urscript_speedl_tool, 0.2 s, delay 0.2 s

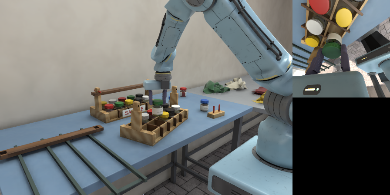R 68 242 836, 1 100 -1, 99 -1 17, 44. Base. Camera 383, 0 26 97, 100 0 0

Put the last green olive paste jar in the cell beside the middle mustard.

speedl(in_tool([0.000, 0.000, 0.012, 0.00, 0.00, 0.00]), a=5)
rq_move(134)
set_base([0.000, 0.000, 0.00])
